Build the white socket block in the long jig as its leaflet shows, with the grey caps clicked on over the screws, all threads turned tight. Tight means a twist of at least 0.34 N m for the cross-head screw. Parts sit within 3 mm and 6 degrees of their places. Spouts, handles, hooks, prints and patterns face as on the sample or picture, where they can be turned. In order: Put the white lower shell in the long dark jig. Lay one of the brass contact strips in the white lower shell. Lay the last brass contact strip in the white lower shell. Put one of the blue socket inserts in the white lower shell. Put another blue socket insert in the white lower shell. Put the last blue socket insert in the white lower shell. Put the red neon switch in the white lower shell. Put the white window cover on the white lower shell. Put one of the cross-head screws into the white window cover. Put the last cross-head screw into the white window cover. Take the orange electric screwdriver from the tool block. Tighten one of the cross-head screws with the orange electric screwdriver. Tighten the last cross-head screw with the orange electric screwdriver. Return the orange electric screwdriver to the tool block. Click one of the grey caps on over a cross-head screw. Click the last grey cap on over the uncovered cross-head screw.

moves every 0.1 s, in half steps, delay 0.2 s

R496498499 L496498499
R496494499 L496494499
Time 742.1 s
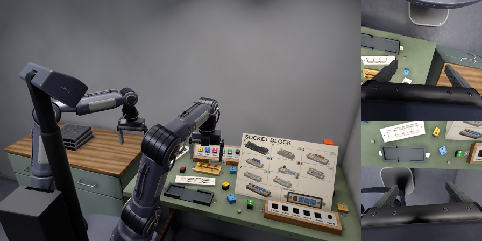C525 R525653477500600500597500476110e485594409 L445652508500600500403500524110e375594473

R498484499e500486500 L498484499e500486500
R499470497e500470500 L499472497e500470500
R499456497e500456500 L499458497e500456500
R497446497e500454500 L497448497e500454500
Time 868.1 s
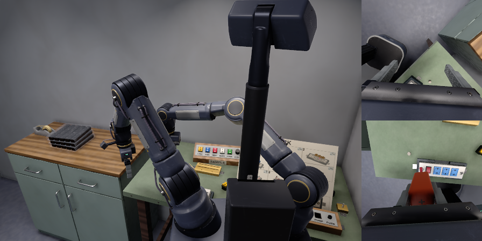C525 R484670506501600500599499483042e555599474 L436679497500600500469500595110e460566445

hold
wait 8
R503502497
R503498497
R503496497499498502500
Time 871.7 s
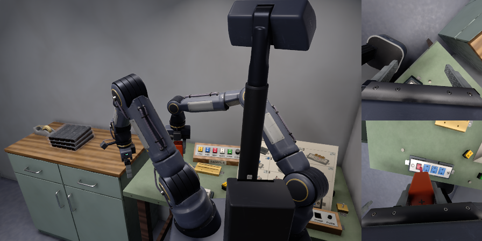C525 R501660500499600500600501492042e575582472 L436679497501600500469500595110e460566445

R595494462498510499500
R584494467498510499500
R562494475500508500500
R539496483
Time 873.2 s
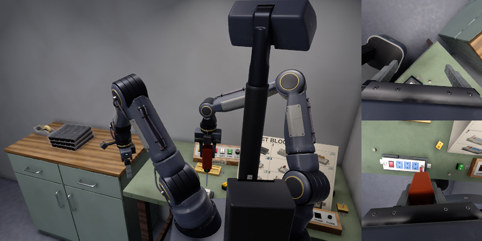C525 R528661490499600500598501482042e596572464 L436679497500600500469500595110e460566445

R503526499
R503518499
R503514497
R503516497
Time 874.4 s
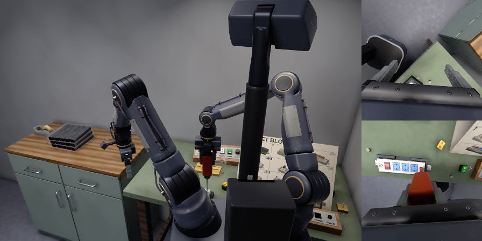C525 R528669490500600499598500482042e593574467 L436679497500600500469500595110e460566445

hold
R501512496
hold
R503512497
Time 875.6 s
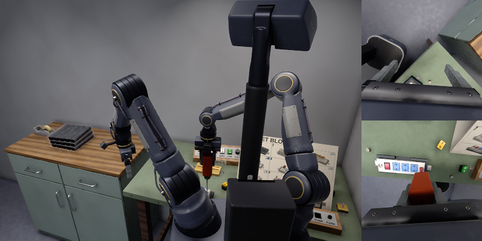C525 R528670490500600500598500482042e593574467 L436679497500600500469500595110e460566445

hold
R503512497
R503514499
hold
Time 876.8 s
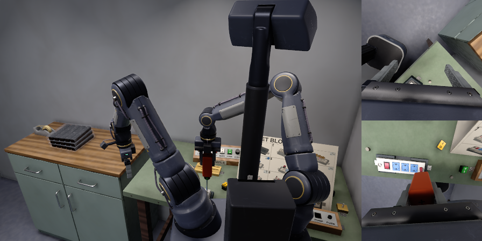C525 R528670490500600499599500484042e593574468 L436679497500600500469500595110e460566445

hold
R503504497
R503498497
R503498497500498500500
R501496496500488500500e505506509
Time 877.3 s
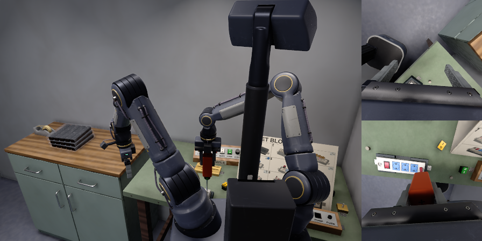C525 R528670490500600499599500485042e593574467 L436679497500600500469500595110e460566445

R501496496500482500500
R503494497500480500500
R503488499500486500500
R501480498
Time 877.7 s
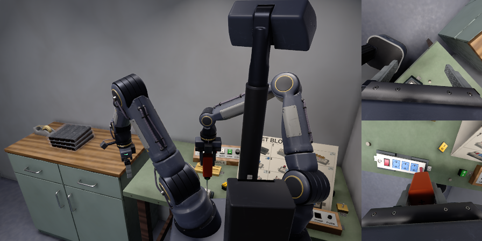C525 R528670490500600500600500495042e595575469 L436679497500600500469500595110e460566445

R501466498
R501458496
R501462496
R501472498
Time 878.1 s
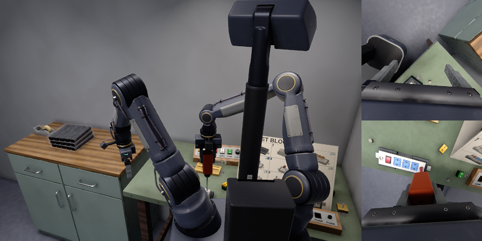C525 R528665490500600499600500498042e596573467 L436679497500600500469500595110e460566445

R501484498
hold
hold
hold
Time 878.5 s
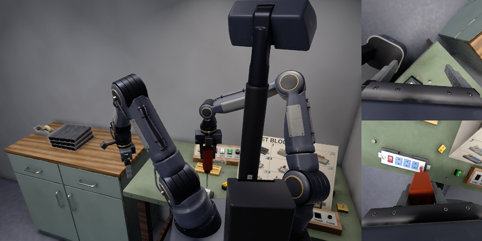C525 R528661490500600500600500498042e596572466 L436679497500600500469500595110e460566445

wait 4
R509486499
R519472501
R535448505
R549428507
R556414510
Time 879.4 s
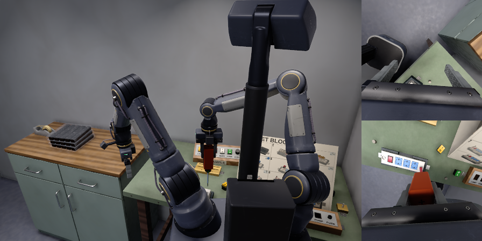C525 R530658490500600499600500498042e600571463 L436679497500600500469500595110e460566445

R563406510
R566402511e549484457
R565402511
R566400513
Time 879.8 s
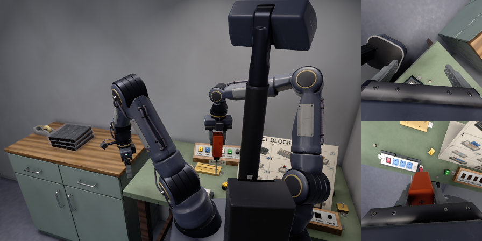C525 R542641493499600499600501498042e610566454 L436679497500600500469500595110e460566445

R566402511
R569406510
R575410513500502500500
R586424517500506500500
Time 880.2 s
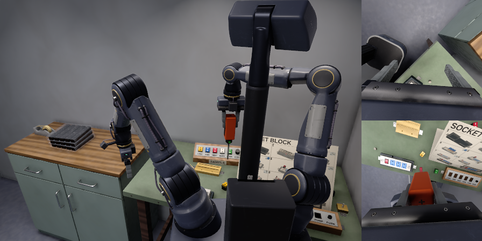C525 R555621496499600499600501498042e617563446 L436679497500600500469500595110e460566445

R596442519500508500500
R607456519500510500500
R611468518501510498500
R612480521501512498500
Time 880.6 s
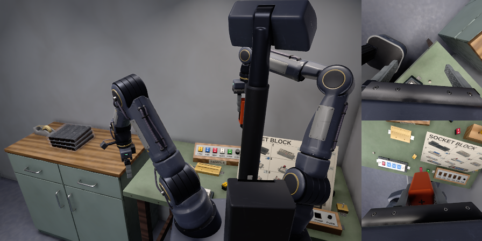C525 R572607500499600499600501494042e622562439 L436679497500600500469500595110e460566445

R616488523500514500500
R616494523500514500500
R617498521500514500500
R615498520501514498500
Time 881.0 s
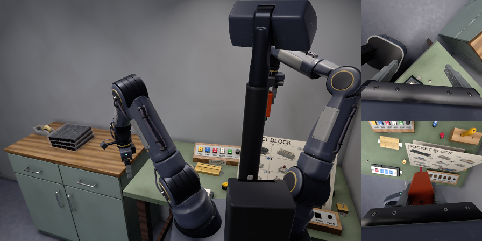C525 R595604504499600499599501485042e627563434 L436679497500600500469500595110e460566445

R612498521501516498500
R614498522501516498500e523512513
R612502521500514500500
R612516521500512500500
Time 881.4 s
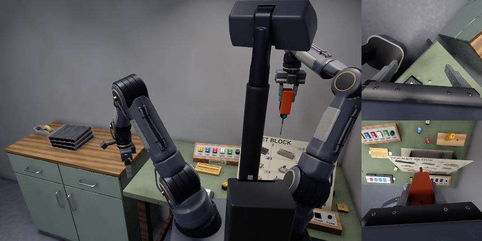C525 R618604509499600499597501475042e630564435 L436679497500600500469500595110e460566445

R608532520500510500500
R600548518501508498500
R595560516501506498500
R588572516
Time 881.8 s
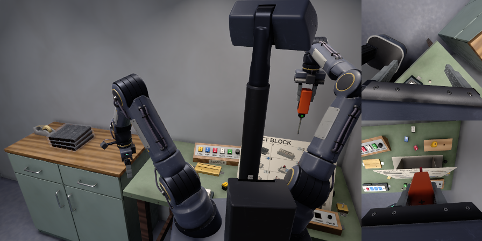C525 R641608514499600499595501467042e635568439 L437679497500600500469500595110e460566445

R580576515500502500500
R574582514
R570586513
R571588511
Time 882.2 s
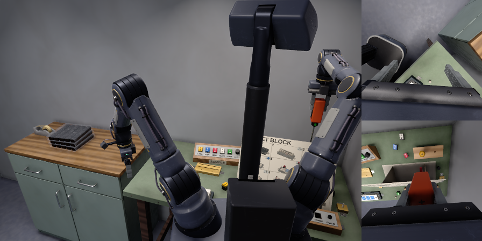C525 R658624518499600499594500465042e641573443 L437679497500600500469500595110e460566445

R568584512
R565578511
R558570510
R543552506e527536517
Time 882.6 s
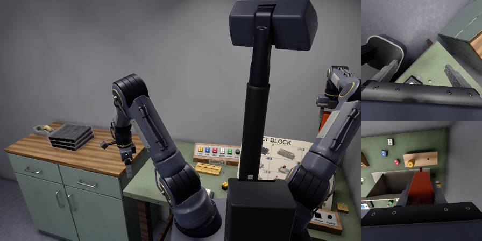C525 R673642521499600499594500465042e647580449 L437679497500600500469500595110e460566445

R526530504
R511510500
hold
hold
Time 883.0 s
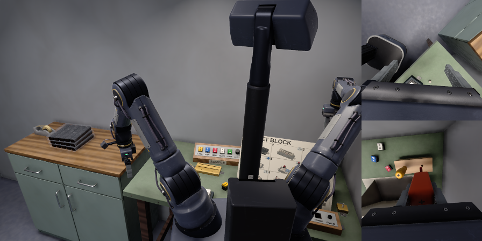C525 R681652523499600499594500465042e651585451 L437679497500600500469500595110e460566445

hold
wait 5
R496498499
hold
R496496499
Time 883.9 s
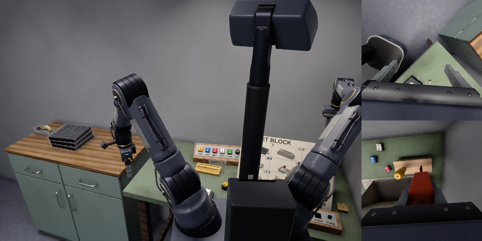C525 R681652523499600499594500465042e651585451 L437679497500600500469500595110e460566445

hold
hold
R499508497
R498520499
R500534500
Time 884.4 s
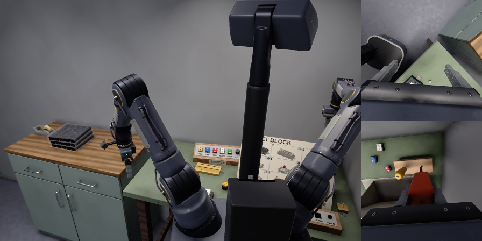C525 R680653523499600499594500465042e651585451 L437679497500600500469500595110e460566445

R501538503
R500538500
R499536497
R499542497
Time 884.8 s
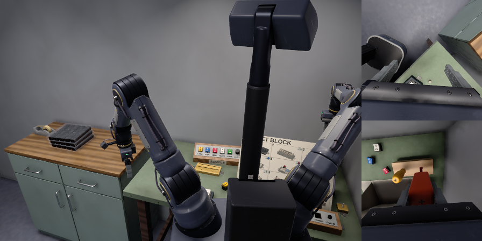C525 R681661524499600499594500465042e652587452 L437679497500600500469500595110e460566445

R499550497
R499554497
R499552497
R499540497
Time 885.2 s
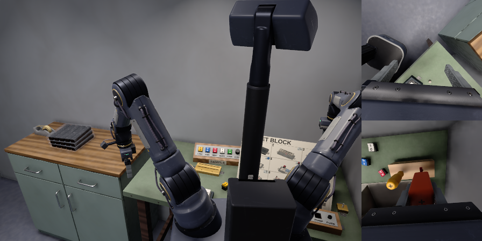C525 R681671523500600499594500465042e653590454 L437679497500600500469500595110e460566445

R499524497
R499510497
hold
hold
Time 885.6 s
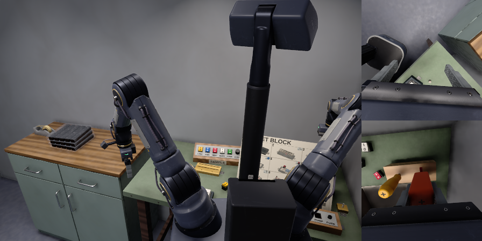C525 R681678523500600499594500465042e654592455 L437679497500600500469500595110e460566445

R499498497500500500514
hold
hold
hold
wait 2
